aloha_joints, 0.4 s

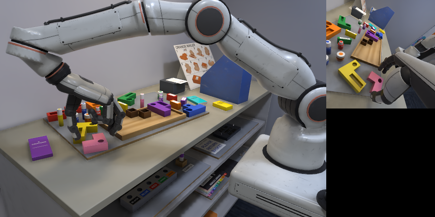R joints -39 50 54 -70 142 101, 564 314 816, 0 -1 -100, -48 -88 1, 81, tips 21 15 177, 34 117 178, 9 117 178, -14 57 93, -30 55 84. Torso joints 359. Base. Camera 13 748 1158, 53 -76 -36, -81 -58 3
[-0.677, 0.880, 0.950, -1.216, 2.475, 1.770, 0.59, 0.021, 0.015, 0.177, 0.034, 0.117, 0.178, 0.009, 0.117, 0.178, -0.014, 0.057, 0.093, -0.030, 0.055, 0.084, 0.359, 0.000, 0.000, 0.000]

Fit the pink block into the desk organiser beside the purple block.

[-0.675, 0.898, 0.942, -1.194, 2.468, 1.803, 0.60, 0.021, 0.015, 0.177, 0.034, 0.117, 0.178, 0.009, 0.117, 0.178, -0.014, 0.058, 0.093, -0.030, 0.055, 0.084, 0.359, 0.000, 0.000, 0.000]
